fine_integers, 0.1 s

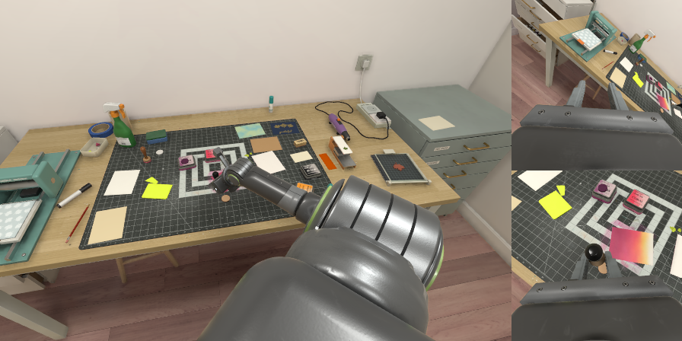R 560 -501 108, 65 -14 -74, -12 -99 8, 30. L 626 159 241, 76 -44 -47, -26 -88 40, 42. Camera 101 -70 764, 41 -60 -69, -83 -57 0
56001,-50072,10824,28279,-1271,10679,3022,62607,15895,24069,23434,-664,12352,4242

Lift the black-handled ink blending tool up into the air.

58010,-46304,12537,27803,828,11530,3,63112,12013,25350,23742,591,10746,4242
